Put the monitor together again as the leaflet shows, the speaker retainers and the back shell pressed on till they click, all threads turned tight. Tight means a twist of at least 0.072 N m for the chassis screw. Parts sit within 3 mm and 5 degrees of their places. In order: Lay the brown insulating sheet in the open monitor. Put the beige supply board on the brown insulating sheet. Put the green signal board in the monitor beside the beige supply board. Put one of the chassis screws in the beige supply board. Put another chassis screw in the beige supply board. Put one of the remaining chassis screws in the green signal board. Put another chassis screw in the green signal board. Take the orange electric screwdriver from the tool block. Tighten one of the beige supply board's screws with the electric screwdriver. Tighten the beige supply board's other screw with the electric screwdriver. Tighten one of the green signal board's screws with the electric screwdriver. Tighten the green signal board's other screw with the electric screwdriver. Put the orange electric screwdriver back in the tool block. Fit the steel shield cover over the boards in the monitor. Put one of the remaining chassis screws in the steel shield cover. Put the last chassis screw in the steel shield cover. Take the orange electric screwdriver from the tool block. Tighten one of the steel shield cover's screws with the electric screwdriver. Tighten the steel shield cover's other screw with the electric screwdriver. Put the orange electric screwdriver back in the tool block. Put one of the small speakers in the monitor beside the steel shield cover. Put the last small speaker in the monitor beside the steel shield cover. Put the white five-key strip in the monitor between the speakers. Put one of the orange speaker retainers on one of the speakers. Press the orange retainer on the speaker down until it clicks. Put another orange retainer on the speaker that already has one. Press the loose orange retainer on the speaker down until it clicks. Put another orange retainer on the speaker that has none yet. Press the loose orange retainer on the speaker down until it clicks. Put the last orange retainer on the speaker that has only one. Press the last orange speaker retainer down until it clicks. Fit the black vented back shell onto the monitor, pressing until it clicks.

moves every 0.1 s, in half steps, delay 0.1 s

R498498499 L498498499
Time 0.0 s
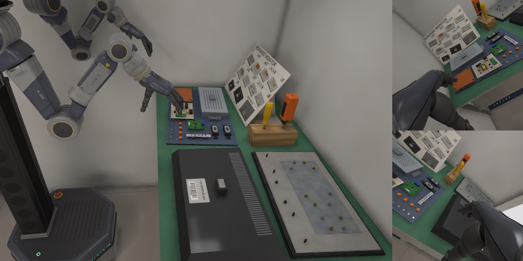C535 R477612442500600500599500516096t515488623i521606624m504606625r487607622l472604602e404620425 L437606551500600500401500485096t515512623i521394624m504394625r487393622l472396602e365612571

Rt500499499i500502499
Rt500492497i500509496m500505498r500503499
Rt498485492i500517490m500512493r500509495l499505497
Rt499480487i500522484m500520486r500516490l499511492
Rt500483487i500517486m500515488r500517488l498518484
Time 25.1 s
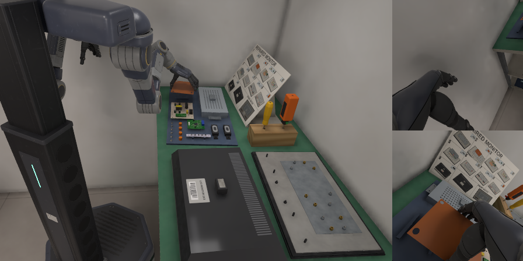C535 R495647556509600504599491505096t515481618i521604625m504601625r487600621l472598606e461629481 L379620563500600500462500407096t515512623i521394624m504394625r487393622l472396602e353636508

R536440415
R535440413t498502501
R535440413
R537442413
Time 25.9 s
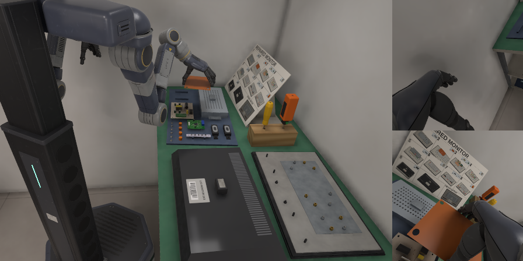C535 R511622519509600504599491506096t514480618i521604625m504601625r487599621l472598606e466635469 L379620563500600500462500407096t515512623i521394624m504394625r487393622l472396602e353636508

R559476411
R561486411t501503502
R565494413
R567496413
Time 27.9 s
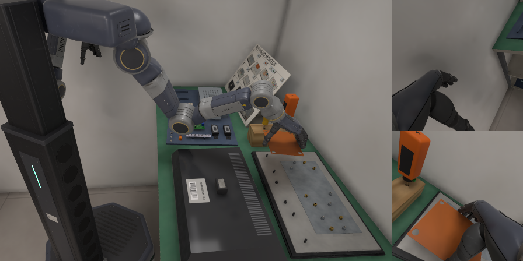C535 R587638436507600504599492507096t515479619i521604625m504601625r487599621l472598606e495628453 L380620562500600500462500407096t515512623i521394624m504394625r487393622l472396602e353636508

R571560449499500497500
R571560451
R567556454
R562550458t500503501
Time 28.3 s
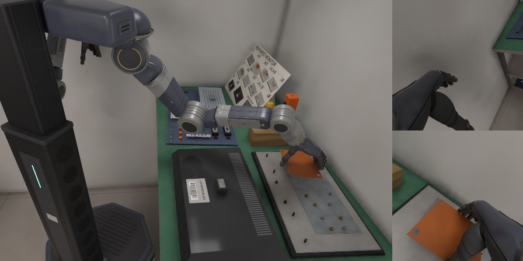C535 R603652425508600504599492508096t515479619i521604625m504601625r487599621l472598606e504623448 L380620562500600500462500407096t515512623i521394624m504394625r487393622l472396602e353636508

R547538468
R530524481
R513510492
hold
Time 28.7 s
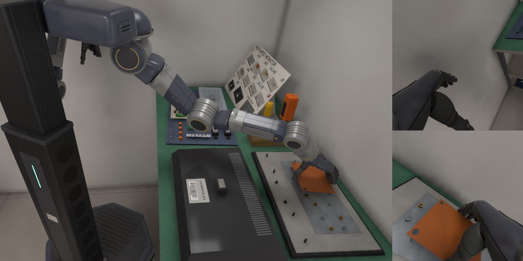C535 R613660418508600504599492507096t515479619i521604625m504601625r487599621l472598606e511616441 L380620562500600500462500407096t515512623i521394624m504394625r487393622l472396602e353636508

hold
hold
hold
hold
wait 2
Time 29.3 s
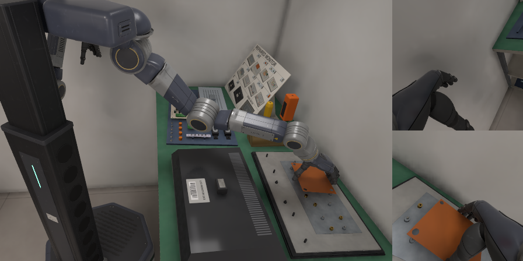C535 R613660419508600503599491507096t515479619i521604625m504601625r487599621l472598606e512616441 L380620562500600500462500407096t515512623i521394624m504394625r487393622l472396602e353636508

R496496501
hold
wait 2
R498498499503496499500
R498500499504494499500
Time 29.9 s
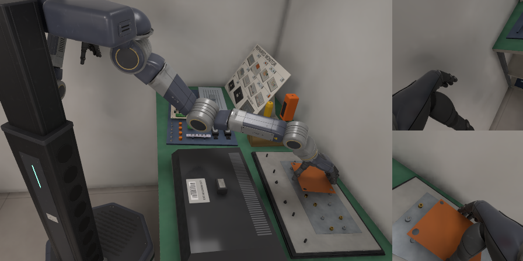C535 R613660419508600503599491507096t515479619i521604625m504601625r487599621l472598606e511616441 L380620562500600500462500407096t515512623i521394624m504394625r487393622l472396602e353636508

R499500497504492499500
R499500497506490500500
R499500497506490500500
R498500499506490500500
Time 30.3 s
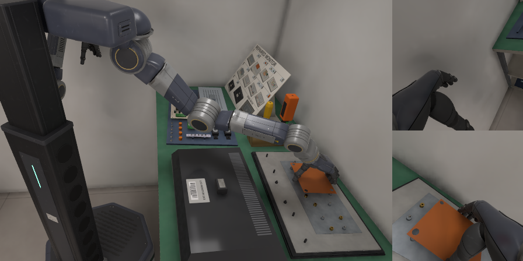C535 R613660419508599508599491513096t515479619i521604625m504601625r487599621l472598606e513614439 L380620562500600500462500407096t515512623i521394624m504394625r487393622l472396602e353636508

R498502499504492499500
R499502497504494501500
hold
hold
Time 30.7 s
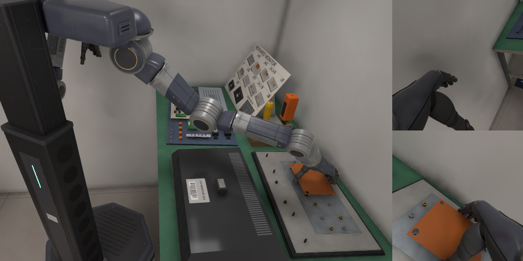C535 R613661419507599512598491519096t515479619i521604625m504601625r487599621l472598606e514612436 L380620562500600500462500407096t515512623i521394624m504394625r487393622l472396602e353636508

hold
R496502501
R496506501499500497500
R496506499
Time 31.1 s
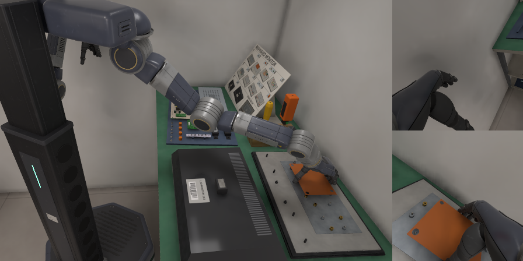C535 R613662419507599512598491519096t515479619i521604625m504601625r487599621l472598606e514612436 L380620562500600500462500407096t515512623i521394624m504394625r487393622l472396602e353636508

R499504497i500498501m500499501
R499502497t500501500i500499500m500499500r500499500
Rt500499500i500501500m500501500r500501500l500501500
Rt500498498i500503499m500502499r500503500l500502499
